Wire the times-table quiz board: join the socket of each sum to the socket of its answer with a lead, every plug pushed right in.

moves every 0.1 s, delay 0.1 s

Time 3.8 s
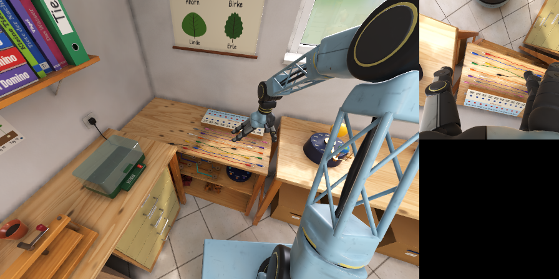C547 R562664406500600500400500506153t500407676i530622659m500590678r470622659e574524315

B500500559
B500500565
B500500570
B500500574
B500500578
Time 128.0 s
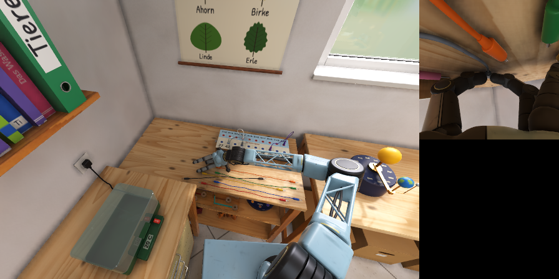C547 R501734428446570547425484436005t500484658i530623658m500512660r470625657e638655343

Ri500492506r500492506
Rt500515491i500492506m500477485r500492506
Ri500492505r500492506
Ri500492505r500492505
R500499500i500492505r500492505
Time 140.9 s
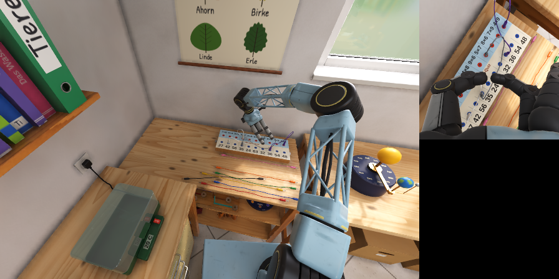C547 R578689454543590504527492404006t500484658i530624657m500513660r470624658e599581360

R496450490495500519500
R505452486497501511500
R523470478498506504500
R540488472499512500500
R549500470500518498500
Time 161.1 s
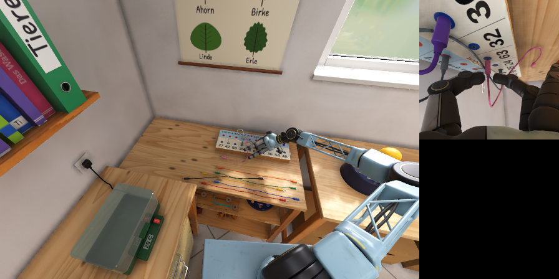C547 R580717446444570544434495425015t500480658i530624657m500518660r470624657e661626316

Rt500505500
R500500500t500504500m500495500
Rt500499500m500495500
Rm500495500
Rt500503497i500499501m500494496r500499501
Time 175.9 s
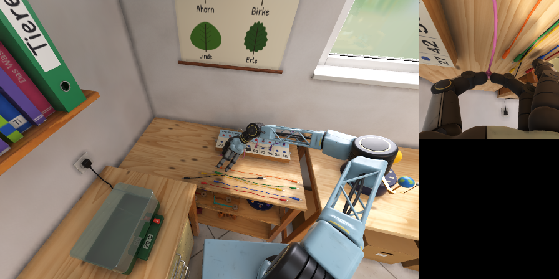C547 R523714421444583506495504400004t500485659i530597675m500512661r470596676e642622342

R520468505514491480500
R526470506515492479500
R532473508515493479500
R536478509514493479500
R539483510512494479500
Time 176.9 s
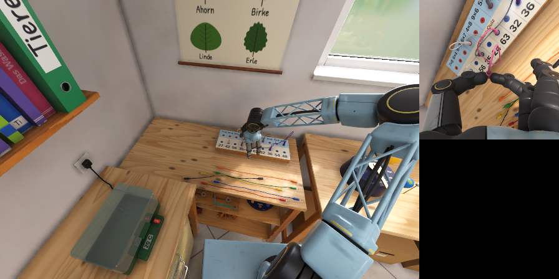C547 R560693431507591540536535414004t500485659i530595676m500512661r470594676e626570334

R549501514504500479500e485492507
R551503514502502479500e486497510
R551504515501504480500e485502514
R551506516499506481500e485507517
R551509517498508482500e486513521
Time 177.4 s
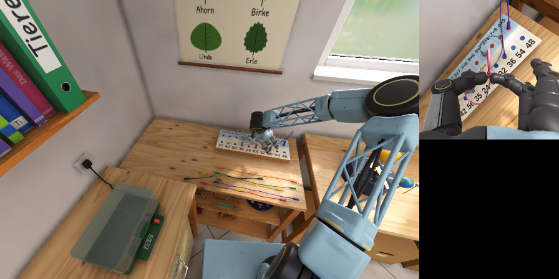C547 R587694438539581543546524414004t500485659i530595676m500512661r470594676e620566337

R550513518496509484500e487520524
R548517520495511486500e487527528
R546523521494513488500e487536531
R538529521494514490500e486543533
R527534520494513493500
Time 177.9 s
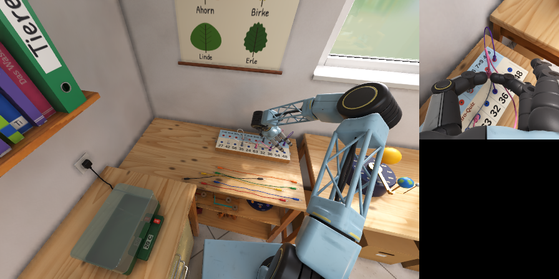C547 R612702448564572527533506406004t500485659i530595676m500512661r470594676e614577349

R515534516495509496500
R507529512497506498500
R503520506
R500510502
hold
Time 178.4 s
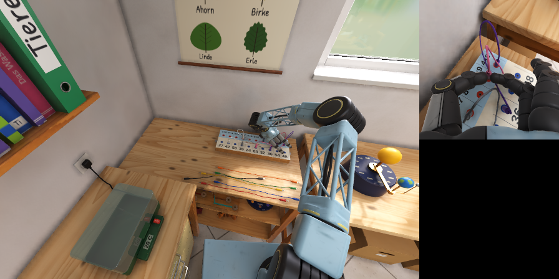C547 R619715454570570514522499402004t500485659i530595676m500512661r470594676e608595360

hold
hold
Ri500514493r500513493
Rr500514493
R500500500i500514492r500514492
Ri500513491r500513491
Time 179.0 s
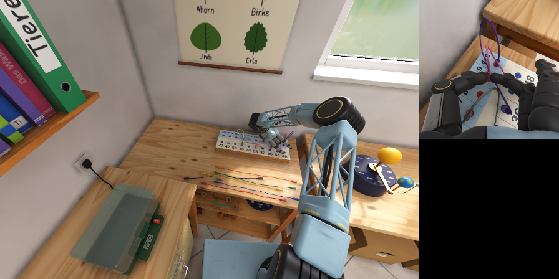C547 R619715454570570515522499402004t500485659i530606671m500512661r470604671e608595361

Ri500512491r500513491
Ri500511491r500512491
Ri500509492r500509493
Rr500506494
hold
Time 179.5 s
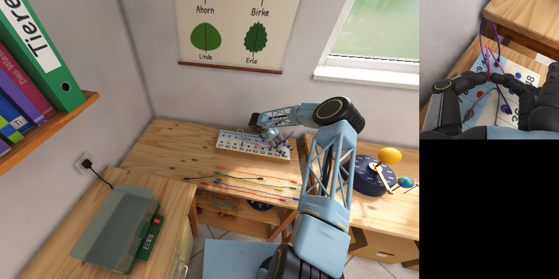C547 R619715454570570515522499402004t500485659i530623658m500512661r470622659e608595361

hold
R500501500499500499500
R500502500499500498500
R500504500499500498500
R500504500498499498500
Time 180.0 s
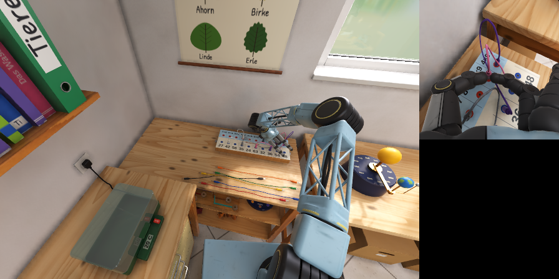C547 R619716454571569514522498402004t500485659i530626656m500512661r470626655e607596361

R500504500
R499504500
R500503500500500499500
R500503500
R500503500
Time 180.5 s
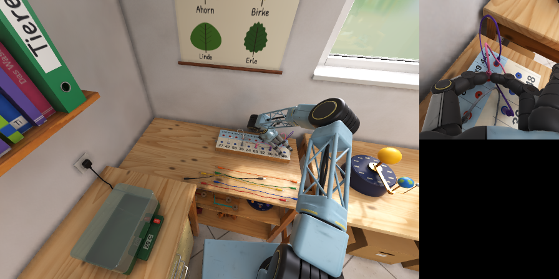C547 R619718454572568513522495403004t500485659i530626656m500512661r470626655e606598363

R500503499
R500502499
R500502499
R500502499
hold
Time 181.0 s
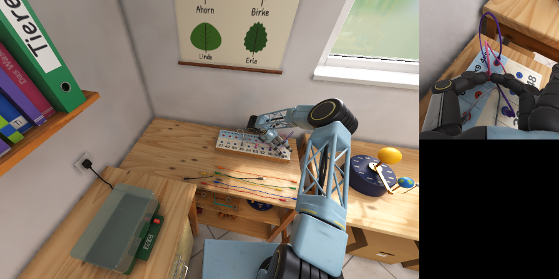C547 R619719454573567513522495403004t500485659i530626656m500512661r470626655e606599363

R500502499
R500502499
R500503499
R501504499
R501505499
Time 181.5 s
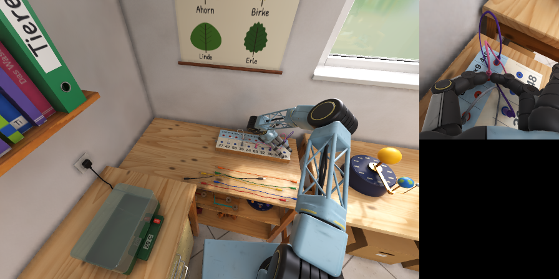C547 R619719454573567514522495403004t500485659i530626656m500512661r470626655e606599363

R500506499
hold
R500502499
hold
hold
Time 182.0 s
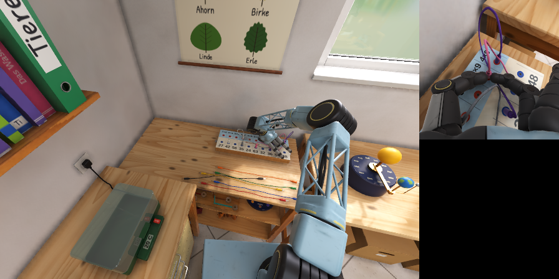C547 R619721454573567514522496403004t500485659i530626656m500512661r470626655e606600364

Rt500499499i500499501m500503499r500499502
Rt500495500m500507499
Rt500494500m500508499
Rt500495500m500506500
Rt500498499m500501500
hold
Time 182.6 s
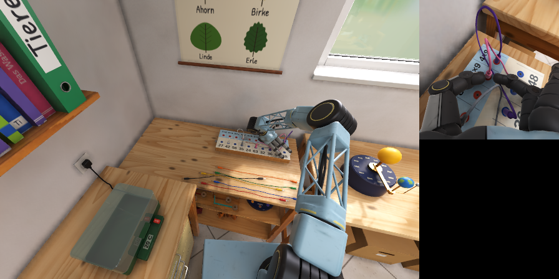C547 R619721453573568513522495403016t500480658i530625656m500519660r470625657e606600364

R501498500499500501500t500501500
R503493500498499501500
R505490501497499502500
R506490501497499502500
R505493501497499502500
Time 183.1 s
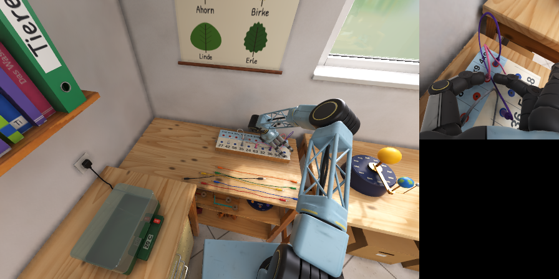C547 R620718454571569512523493403015t500480658i530625656m500518660r470625657e607598363

R503496500
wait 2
Rt500501500m500499500
Rt500505500m500495500
hold
Rt500504500m500495500
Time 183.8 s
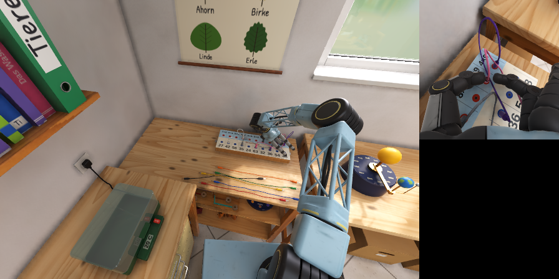C547 R621717454570571511524491403012t500482658i530625656m500517660r470625657e608597362

Rt500499500m500495500
Rm500495501
Rt500502499i500499501m500497499
Rt500507496i500493506m500492495r500497503
Rt500509496m500490494r500492507
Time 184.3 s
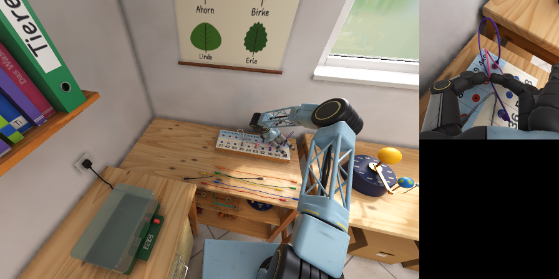C547 R621717454570571511524491403005t500483658i530625657m500510660r470625657e608597362

R500503500i500492506r500491508
R501506500t500509495i500492506m500490494r500491507
R501508500t500511494i500492506m500488493r500492506
R502510499t500512493i500492505m500487493r500493505
R501511499t500513492i500492505m500485492r500493504
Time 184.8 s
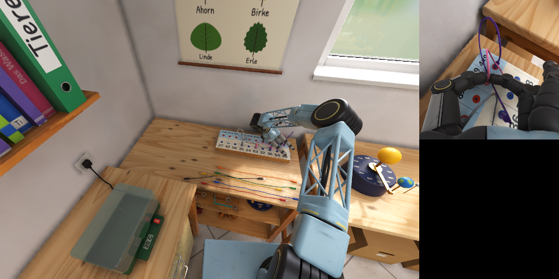C547 R622718454570570511524492403001t500484658i530613666m500508657r470613667e608598362

R501511500t500514492i500492505m500483491r500496503
R501510500t500516491i500492505m500481489r500496502
R500510500t500515491i500492504r500496502
Ri500494503r500500499
Ri500495502
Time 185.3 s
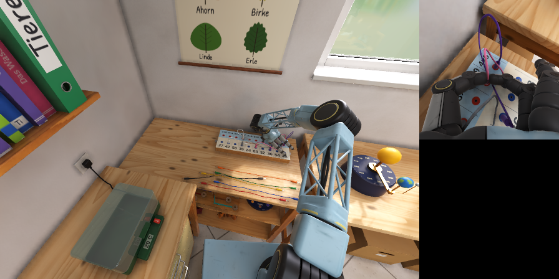C547 R622720455570570511524492403000t500486657i530601674m500508656r470602674e608599363

hold
hold
R500505500t500512493i500501499m500484492r500508495
R500501500t500505497i500513493m500494498r500509494
R500499500t500496500i500522487m500506503r500515489
R499498500t500493501i500521487m500511504r500521484
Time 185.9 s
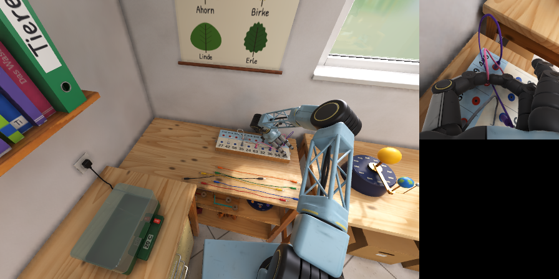C547 R622719454570571511524491403000t500486657i530599674m500508656r470605672e608599362

R493493498t500493501i500514490m500512504
R485486496t500495500i500509492m500507502e497491499
R476475494t500498500m500502500r500505496e496482496
R471466492499500502500r500502498
R470458492497500509500i500502499
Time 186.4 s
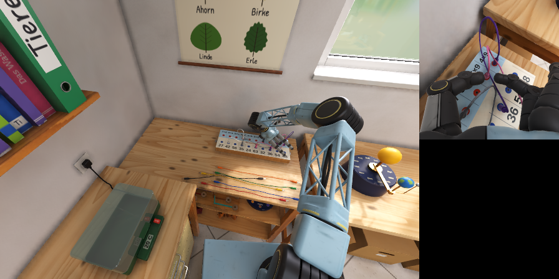C547 R617714452570571511525491403018t500479658i530623658m500520660r470624658e607595361

R472454493495500517500
R477454494494500523500
R479456494493501526500
R482455494493501526500e530490474
R485452494493500524500
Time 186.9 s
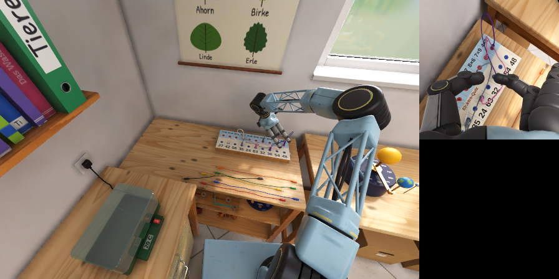C547 R602692449547588506527492404018t500478658i530625657m500519660r470625657e614580351

R487450491495499518500
R483452488497499512500
R467469481499497506500
R451489476501494503500
R442500473503493502500
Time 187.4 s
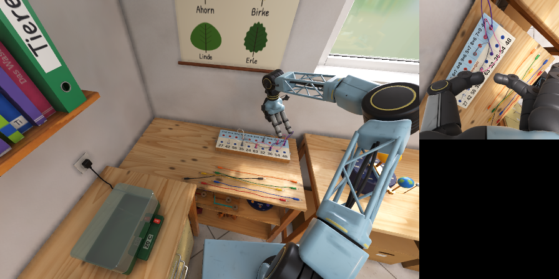C547 R591669443522598501531494405018t500478658i530625657m500519660r470625657e621571340

R441500472504495503500e495485493
R442499472506497505500e497487492
R442500473506498507500
R443502473506500509500
R444504473505502512500
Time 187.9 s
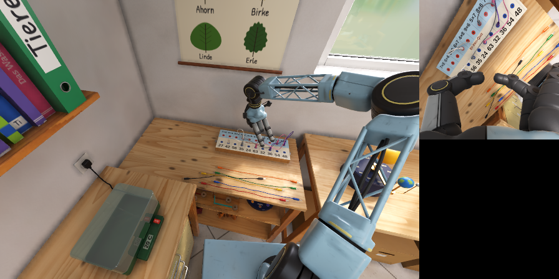C547 R561669429516598511539504408018t500478658i530625657m500519660r470625657e618562336

R447508474503503514500
R449513476501504516500e510510501
R453521478499506518500e515521506
R459527481496508520500
R466532484494509522500
